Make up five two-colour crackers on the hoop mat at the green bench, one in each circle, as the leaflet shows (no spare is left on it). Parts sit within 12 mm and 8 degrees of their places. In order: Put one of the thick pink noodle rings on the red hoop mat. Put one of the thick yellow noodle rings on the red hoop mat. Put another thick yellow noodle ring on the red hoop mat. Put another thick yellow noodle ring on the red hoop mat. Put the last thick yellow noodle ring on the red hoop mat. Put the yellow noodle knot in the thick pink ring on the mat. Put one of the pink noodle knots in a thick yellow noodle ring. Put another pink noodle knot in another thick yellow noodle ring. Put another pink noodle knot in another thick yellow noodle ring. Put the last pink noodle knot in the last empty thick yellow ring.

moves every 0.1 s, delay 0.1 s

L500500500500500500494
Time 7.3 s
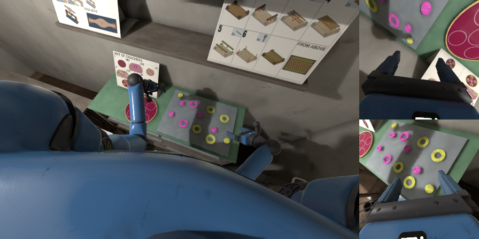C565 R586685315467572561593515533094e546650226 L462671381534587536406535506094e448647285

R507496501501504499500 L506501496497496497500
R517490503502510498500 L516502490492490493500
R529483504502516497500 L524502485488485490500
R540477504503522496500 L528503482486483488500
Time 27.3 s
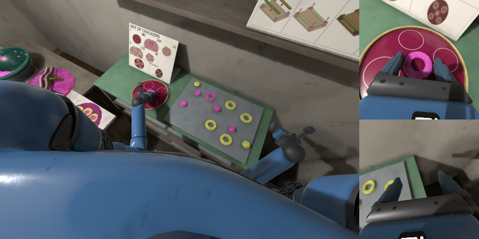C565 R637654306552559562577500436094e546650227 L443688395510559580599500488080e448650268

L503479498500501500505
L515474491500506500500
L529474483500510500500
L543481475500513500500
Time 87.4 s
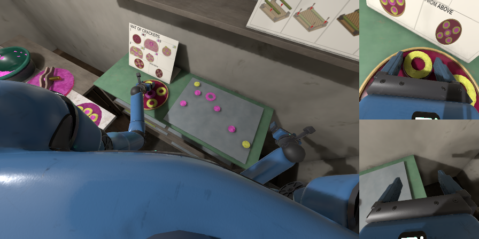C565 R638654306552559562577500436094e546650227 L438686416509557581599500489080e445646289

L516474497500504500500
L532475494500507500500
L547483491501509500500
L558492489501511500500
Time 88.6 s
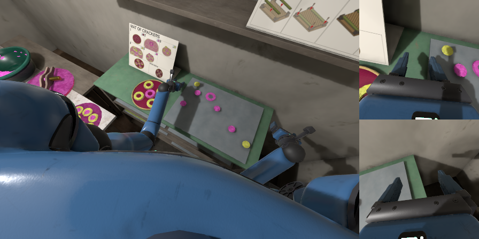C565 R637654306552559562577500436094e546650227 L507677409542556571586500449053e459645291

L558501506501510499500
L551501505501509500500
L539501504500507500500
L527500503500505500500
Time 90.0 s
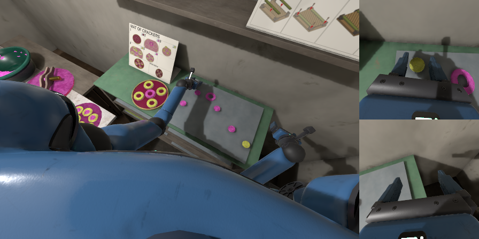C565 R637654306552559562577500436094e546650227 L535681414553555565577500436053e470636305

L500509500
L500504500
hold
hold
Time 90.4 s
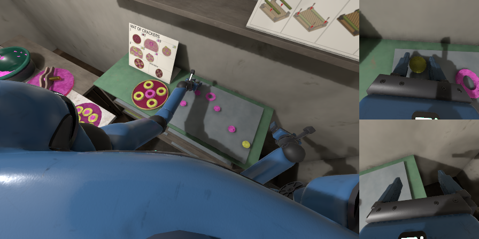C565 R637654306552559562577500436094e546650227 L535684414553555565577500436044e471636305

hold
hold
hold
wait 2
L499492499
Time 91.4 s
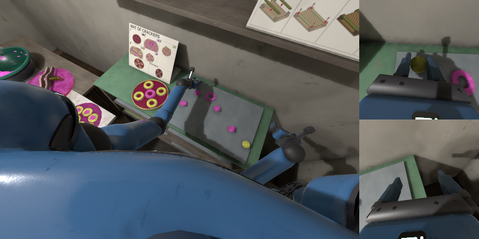C565 R637655306552559562577500436094e546650227 L533677414553555565577500436042e469638303

hold
hold
hold
hold
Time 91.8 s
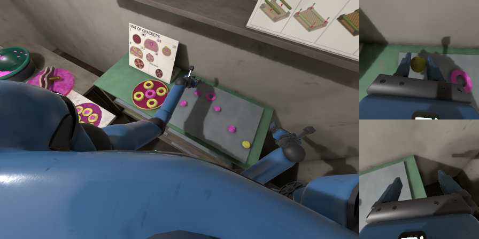C565 R637655306552559562577500436094e546650227 L532676414553555565577500436042e469638303

L491499496500499500500
L480499492500496500500
L468499487500493499500
L459498483500492499500
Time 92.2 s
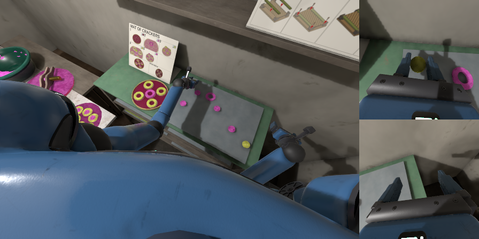C565 R637655306552559562577500436094e546650227 L524676410549555567581500441042e464642297

L450498480500490500500
L445498478500489500500
L443498477500488500500
L443498477500488500500
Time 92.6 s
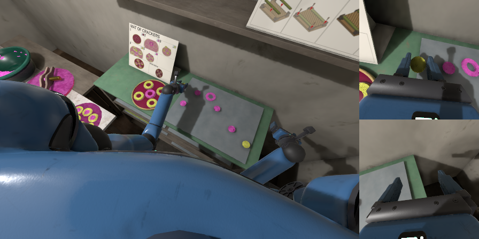C565 R638654306552559562577500436094e546650227 L501675401538555574589500455042e456648281

L443498477500488500500
L443498477500488500500
L443500477500488500500
L443502477500488501500
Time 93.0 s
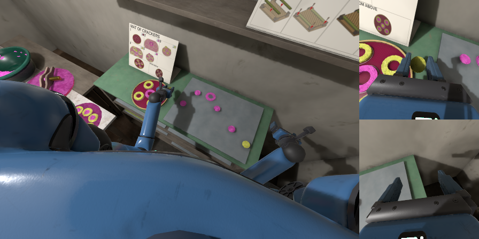C565 R638654306552559562577500436094e546650227 L476674391525555580596499471042e450651265

L447504478500489501500
L453506481500490500500
L463507486500492500500
L474506490501494501500
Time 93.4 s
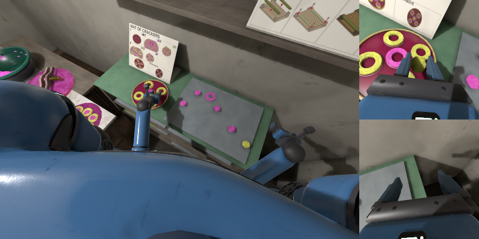C565 R638654306552559562577500436094e546650228 L455676382513555582599499485042e450651254

L486504495
L496502499500499500500
hold
hold
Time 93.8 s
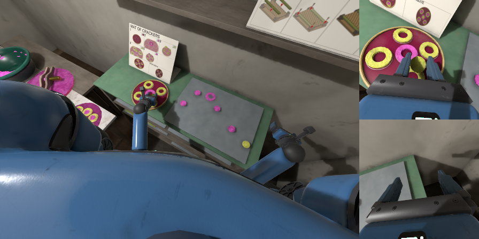C565 R637654306552559562577500436094e546650227 L452678381510555583599500488042e450650252

hold
L494501508
L488502518
L485503525
L483505527
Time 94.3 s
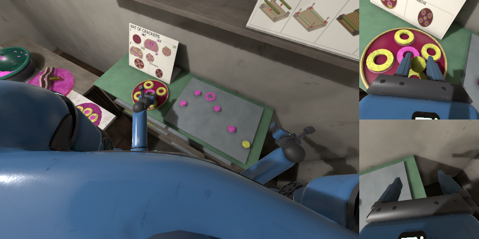C565 R637654306552559562577500436094e546650228 L448678386510555583599500488042e449651260

L486508522
L491510513
L496509505
L499507501
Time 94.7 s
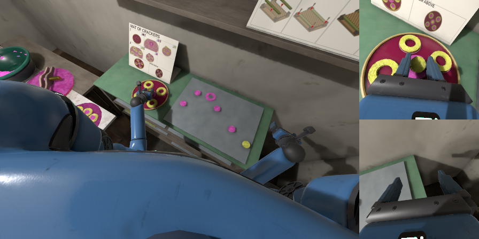C565 R638654306552559562577500436094e546650227 L443682394510555583599500488042e449651266

L500506499
L500505500
L500505500
L500504500500500500511
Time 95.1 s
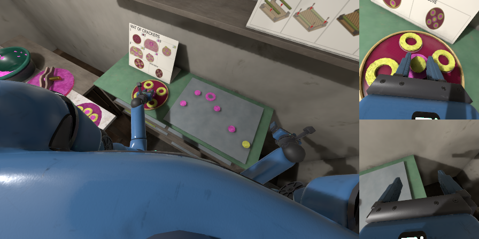C565 R637654306552559562577500436094e546650227 L443685395510555583599500488042e448651267

hold
hold
hold
hold
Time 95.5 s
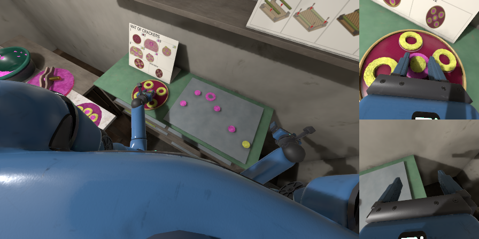C565 R637654306552559562577500436094e546650227 L443686395510555583599500488053e448651267

hold
L500489500
L504479499
L519477494500505500500
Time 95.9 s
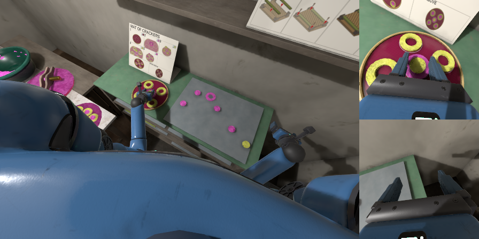C565 R638654306552559562577500436094e546650227 L444681394510555583599500488053e449651266

L536479489500509500500
L550485486500512500500
L558493484500513500500
L561498482499514500500
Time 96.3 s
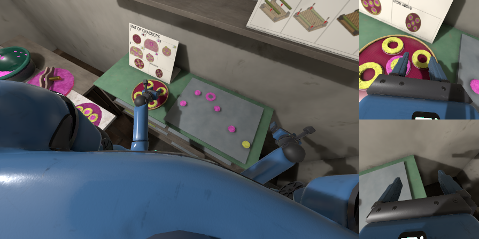C565 R637654306552559562577500436094e546650227 L464675388523555580596500472053e449651262

L562499482500514500500
L562500482500514500500
L562500482500514500500
L562500481500514500500
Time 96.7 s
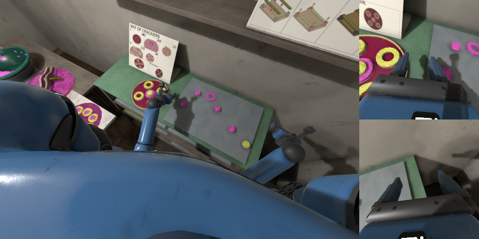C565 R637654306552559562577500436094e546650227 L491675380539556573588501453053e449651260

L562500481500514500500
L562500481499514499500
L562500481499514499500
L562500481500514500500
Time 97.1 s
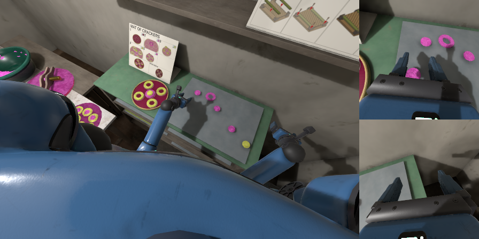C565 R637654306552559562577500436094e546650227 L519675372553556564577500436053e451651263

L562500481500514500500
L562501481499515500500
L561502481499514500500
L557504482500513500500
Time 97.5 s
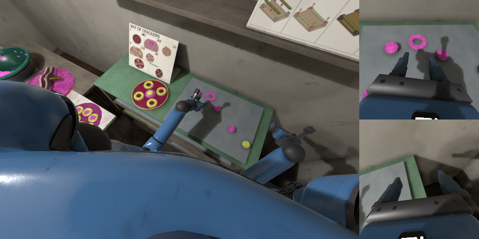C565 R637654306552559562577500436094e546650227 L546675363565557551562500421053e458650271

L551505483500512499500
L539505487500510499500
L527505491500507500500
L514503495
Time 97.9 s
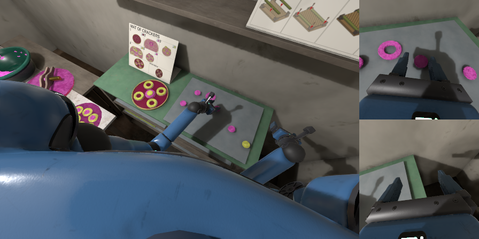C565 R637655306552559562577500436094e546650227 L563678357571557541550500413053e465648276

L505500499
hold
hold
L504506503
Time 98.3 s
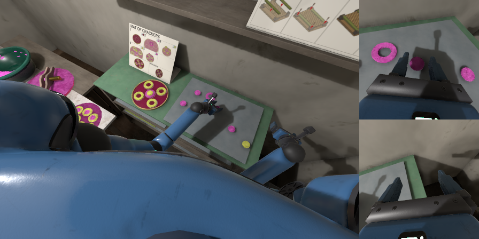C565 R637654306552559562577500436094e546650227 L565678357572557541549500413053e466648276

L508511505
L507513504
L503513502500500500489
L500510500
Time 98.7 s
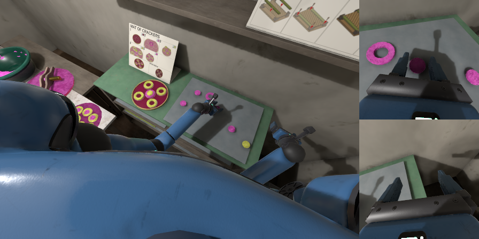C565 R637655306552559562577500436094e546650227 L567683358572557541549500413053e468647278

hold
L499501500
hold
hold
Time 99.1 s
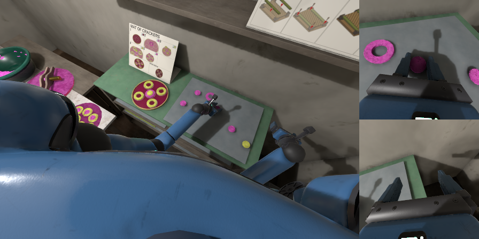C565 R638654306552559562577500436094e546650228 L567684358572556541549500413043e468647279

hold
hold
hold
hold
L500492500
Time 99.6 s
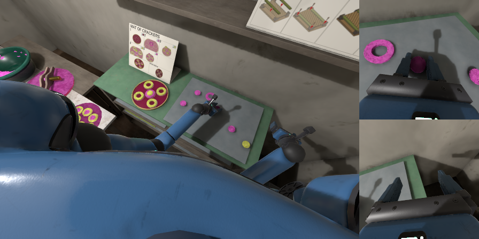C565 R637654306552559562577500436094e546650227 L567684358572557541549500413042e468647279

L499484500
L496480502
L493482503
L495488502
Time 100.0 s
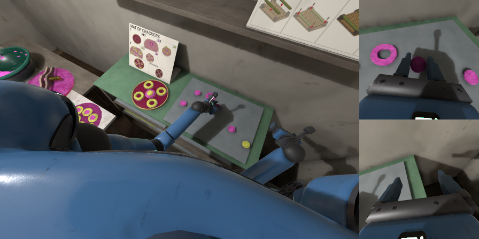C565 R637654306552559562577500436094e546650227 L565677359572557541549500413042e467647278

L498496501
hold
hold
hold
L490499504500498500500
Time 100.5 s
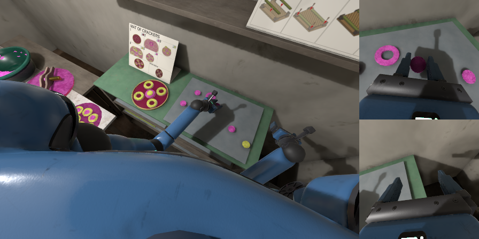C565 R637655306552559562577500436094e546650227 L565676359572557541549500413042e467647278

L477499508500495500500
L464499513500492500500
L453499518500489500500
L444498521500487500500
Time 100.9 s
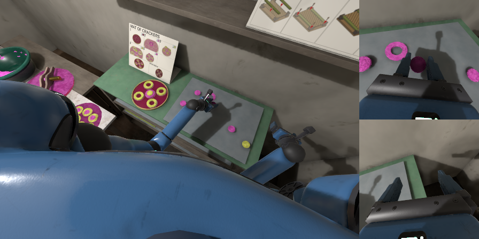C565 R637655306552559562577500436094e546650227 L553676364568557547557500418042e461649274

L440498523500486500500
L438499524500486500500
L437499523500485500500
L437499523500485500500
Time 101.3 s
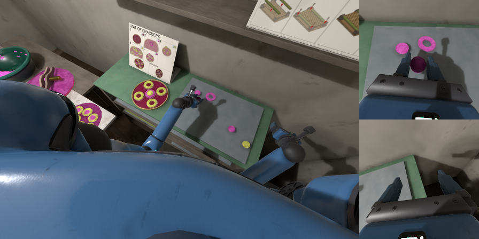C565 R637654306552559562577500436094e546650227 L526675374557557560573500431042e454650269

L437498524500485500500
L437498524500485500500
L437499523500485501500
L437498523500485501500
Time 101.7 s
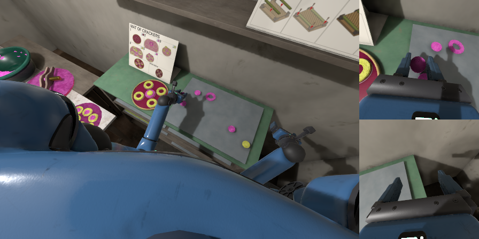C565 R637654306552559562577500436094e546650227 L498674384542557571586499449042e451651267

L436498523501485500500
L436500522501485500500
L437502522500485501500
L440504521500486501500
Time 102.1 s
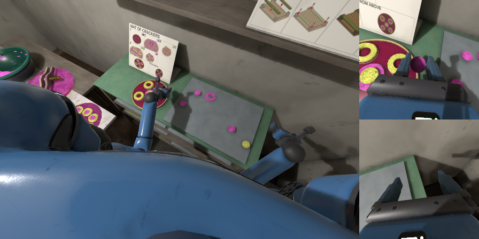C565 R637654306552559562577500436094e546650227 L470674394526556579595499469042e450650270

L446506519500487501500
L458507515500490500500
L471506511500493500500
L485503506500496501500
